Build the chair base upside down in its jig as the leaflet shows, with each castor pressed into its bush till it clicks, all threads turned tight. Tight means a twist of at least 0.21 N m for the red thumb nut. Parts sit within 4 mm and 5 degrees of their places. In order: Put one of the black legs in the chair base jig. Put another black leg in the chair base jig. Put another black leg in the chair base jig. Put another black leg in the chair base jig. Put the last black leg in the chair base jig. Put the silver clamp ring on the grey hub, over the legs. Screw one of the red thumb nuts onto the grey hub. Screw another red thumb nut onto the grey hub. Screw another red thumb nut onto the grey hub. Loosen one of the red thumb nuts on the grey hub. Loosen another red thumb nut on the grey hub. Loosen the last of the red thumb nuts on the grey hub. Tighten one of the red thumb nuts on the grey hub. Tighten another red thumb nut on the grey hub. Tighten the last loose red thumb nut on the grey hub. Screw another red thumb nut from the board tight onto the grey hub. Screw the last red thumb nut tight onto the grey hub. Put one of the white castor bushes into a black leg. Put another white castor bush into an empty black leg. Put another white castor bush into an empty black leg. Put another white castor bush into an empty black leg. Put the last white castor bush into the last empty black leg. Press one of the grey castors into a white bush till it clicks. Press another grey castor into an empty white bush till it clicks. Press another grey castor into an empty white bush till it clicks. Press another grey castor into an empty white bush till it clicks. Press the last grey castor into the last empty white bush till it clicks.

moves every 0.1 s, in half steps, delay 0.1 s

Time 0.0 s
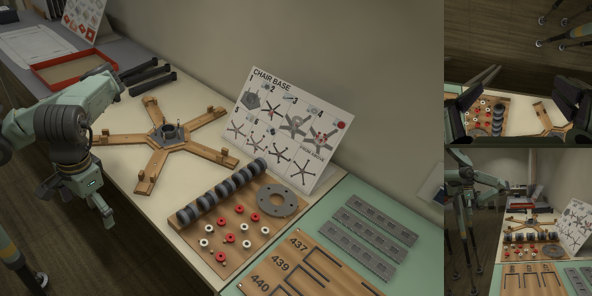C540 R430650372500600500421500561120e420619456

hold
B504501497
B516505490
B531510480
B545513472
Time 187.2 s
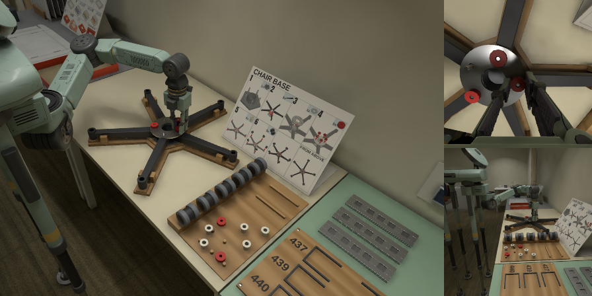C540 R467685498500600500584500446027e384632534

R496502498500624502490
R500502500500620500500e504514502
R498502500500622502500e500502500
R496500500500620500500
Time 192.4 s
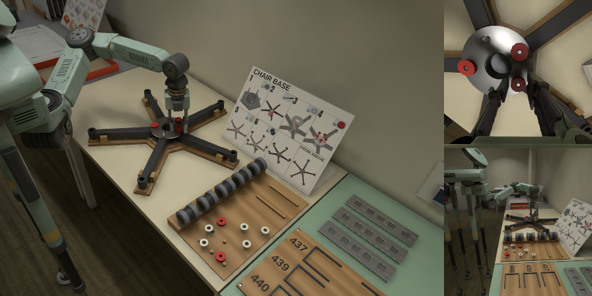C540 R467686498500600500597500523034e383625532

R500500500500480500500
R500500500500542500500
R500500500500588500500
R500500500500610500500e508544513
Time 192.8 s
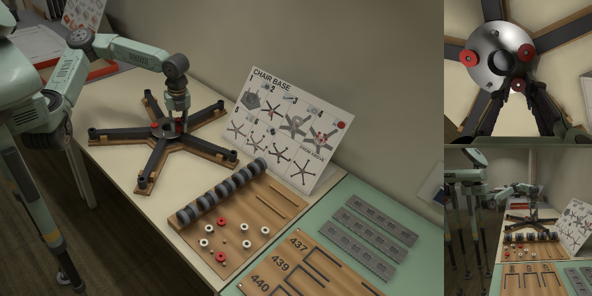C540 R467686498500600500597500524027e383626533

R500500498500616500500
R498500498500618500500
R500500502500616500500
R498500500500616502500
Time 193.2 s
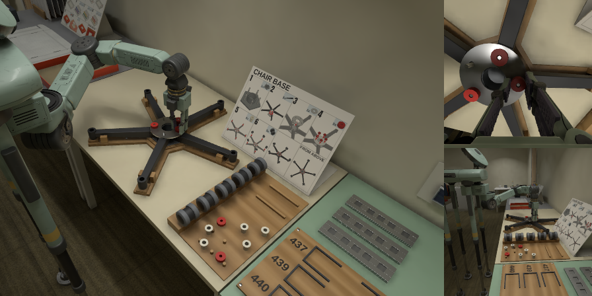C540 R467685498501600500585499448026e385634535

R496500498500618502500
R498500500500616500500e500502500
R498500500500614500500
R496500500500616500500e496508502
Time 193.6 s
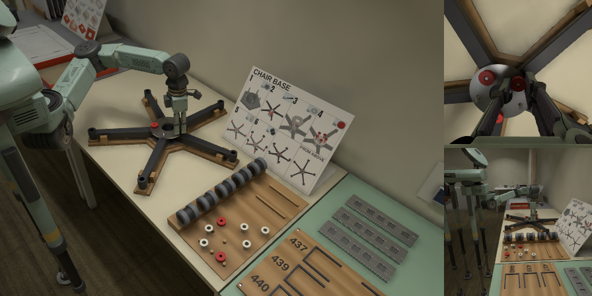C540 R467685498500600500521500402026e386638535

R496500500500616500500e494498501
R500500500500616500500
R498500500502616502500e504500500
R496500502500616502500e498492498
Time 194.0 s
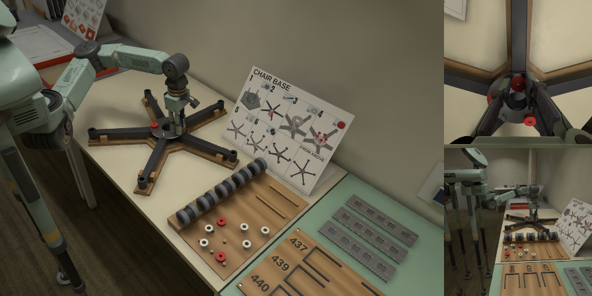C540 R467685498501600500445501417026e386639536

R496500502500618502500
R498500500500618502500
R498500500500618502500e500496500
R496500502502614500500
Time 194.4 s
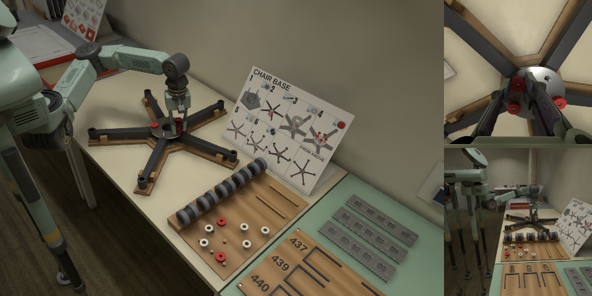C540 R467685497500600500401500483026e386640536

R498500504502616500500e500508502
R498502500502620502500e502492498
R496500502500616502500
R498500504502616502500e502508502
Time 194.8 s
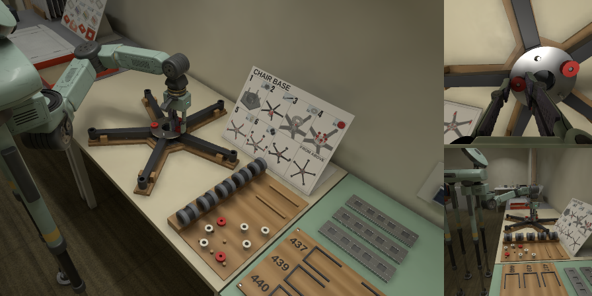C540 R467685497500600500420500559026e386639536

R500500504500616500500e500492498
R498500502500620500500e496490498
R496500502500612500500
R500500504502586500500
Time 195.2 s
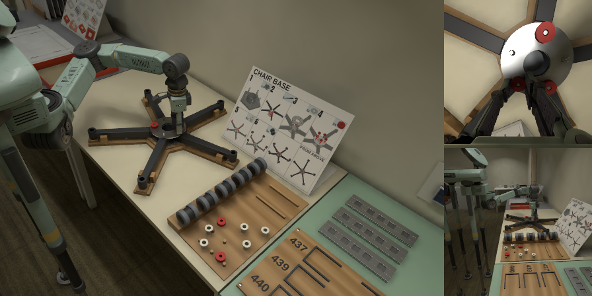C540 R467685498500600499486501599027e386638536

R500500502502560500500
R500500502500536500500
R498500502500520500500
hold
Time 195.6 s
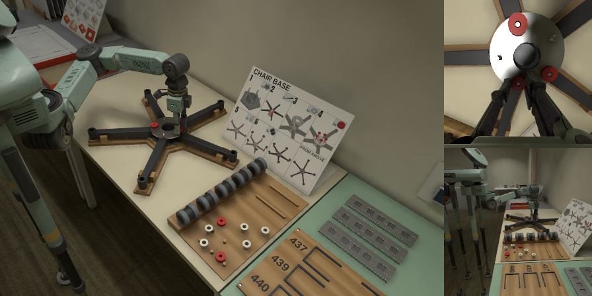C540 R467685498500600499523500597026e387641536

R498500502502506500500
hold
hold
R498500504500456502510
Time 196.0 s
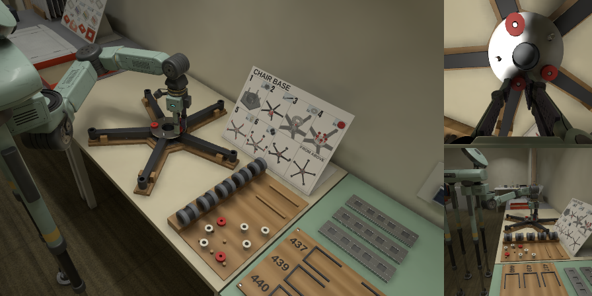C540 R467685498501600500526500597026e386642536

R498500504500408502508
R496500502502382502500
R498500500502380500500
R500500500500382500500
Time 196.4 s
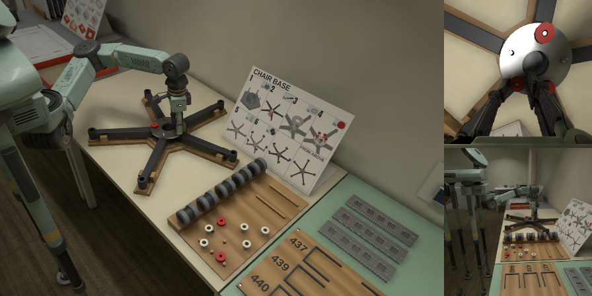C540 R466685498500600500465500594034e385638535

R502500500500384498500
R500500500500382500500
R500500500500382500500
R500500500500380500500
